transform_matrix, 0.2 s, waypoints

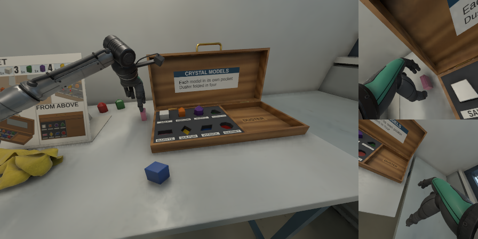R 520 -418 189, 1 0 -100, 100 1 1, 96, tips 15 -12 123, 23 106 124, 6 106 125, -10 40 66, -21 39 60. L 739 219 67, 0 1 -100, -95 -33 0, 62, tips 15 -8 124, 24 -85 125, 6 -85 125, -10 -40 66, -21 -39 59. Base. Head 6 5. Camera 294 10 264, 85 10 -51, 9 -99 -5
right matrix: -0.007 1.000 0.009 0.520 1.000 0.007 -0.002 -0.418 -0.002 0.009 -1.000 0.189; gripper: 0.096; thumb: 0.015 -0.012 0.123; index: 0.023 0.106 0.124; middle: 0.006 0.106 0.125; ring: -0.010 0.040 0.066; little: -0.021 0.039 0.060
left matrix: 0.326 -0.945 -0.001 0.739 -0.945 -0.326 0.013 0.219 -0.013 -0.003 -1.000 0.067; gripper: 0.062; thumb: 0.015 -0.008 0.124; index: 0.024 -0.085 0.125; middle: 0.006 -0.085 0.125; ring: -0.010 -0.040 0.066; little: -0.021 -0.039 0.059
base: 0.000 0.000 0.000
head: 0.105 0.086

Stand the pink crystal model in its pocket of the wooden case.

right matrix: -0.007 1.000 0.009 0.520 1.000 0.007 -0.002 -0.418 -0.002 0.009 -1.000 0.188; middle: 0.005 0.106 0.125; ring: -0.010 0.039 0.067
left matrix: 0.326 -0.945 -0.002 0.739 -0.945 -0.326 0.013 0.219 -0.013 -0.003 -1.000 0.047; gripper: 0.061; thumb: 0.015 -0.010 0.124; index: 0.024 -0.083 0.125
base: 0.000 -0.001 0.000
